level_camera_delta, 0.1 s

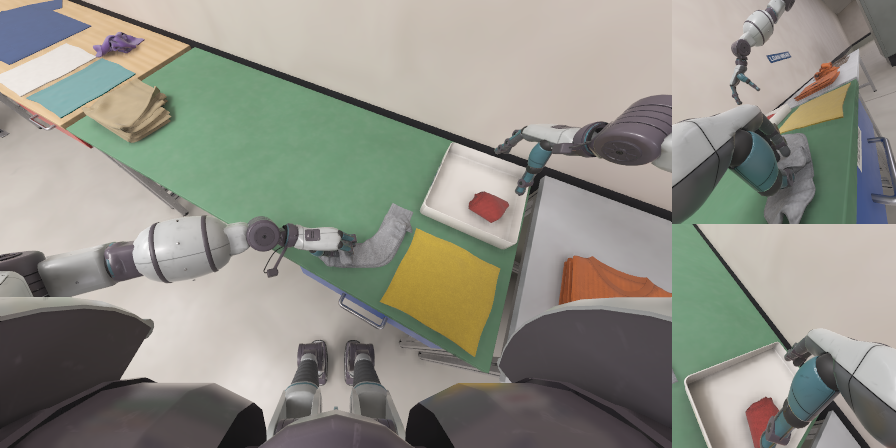R 482 488 423, 0 100 0, -1 0 100, 119, tips 21 -14 152, 30 128 154, 6 130 155. L 19 676 248, 47 88 5, -87 47 -10, 23, tips 22 -36 153, 30 -79 154, 6 -81 154. Base. Head 0 63. Camera 1513, 0 89 46, 100 0 0

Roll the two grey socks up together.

R500500500t500501500i500500500m500500500 L501502501500500500493t500498500i500504500m500505500 B500500500
